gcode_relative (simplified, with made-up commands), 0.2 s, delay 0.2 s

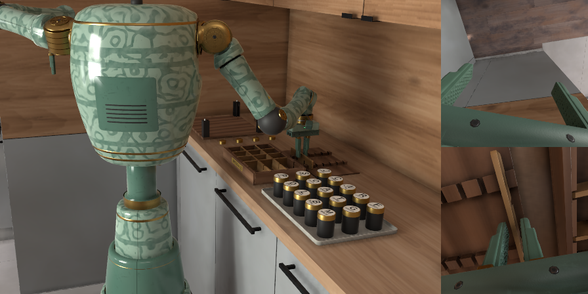R 269 -548 41, -1 0 -100, -37 93 0, 18. L 426 369 303, 0 0 -100, 0 100 0, 110. Base. Camera -1687 -367 674, 95 6 -30, 7 -100 1

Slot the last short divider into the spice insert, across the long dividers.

T1 G91 G1 X0.3 Y0.0 Z-0.5
